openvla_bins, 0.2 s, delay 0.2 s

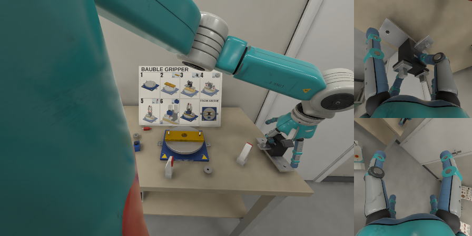R 406 100 -269, 24 16 96, 97 0 -24, 126, tips 0 -73 123, 72 0 123, 0 72 123, -72 0 123. L 352 78 408, 14 63 76, -99 8 11, 33, tips 0 21 122, 83 0 119, 0 -25 123, -78 0 121. Base. Head 60 33. Camera 369, 0 -84 -54

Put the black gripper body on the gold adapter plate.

128 128 128 128 128 128 255 128 128 128 128 128 128 128 128 128 128 128 128 104 102 128 105 119 91 38 128 128 128 128 128 128 128 128 128 128 128 128 128 128 128 128 128
